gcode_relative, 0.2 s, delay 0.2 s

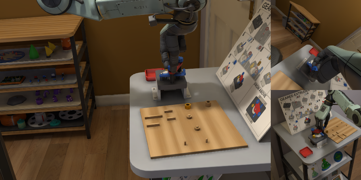R 521 -121 123, 1 0 -100, 11 99 0, 16, tips 21 38 148, 31 73 150, 8 73 149, -13 51 67. Camera 193 -927 483, 22 86 -45, 96 -28 -7

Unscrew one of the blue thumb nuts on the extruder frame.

G91 G1 X-0.1 Y-0.1 Z-0.7 A-0.2 B-0.3 C-11.6 S18.7
M100 (thumb) -0.2 -1.4 0.5
M100 (index) -0.4 1.2 0.3
M100 (middle) 0.0 1.2 0.2
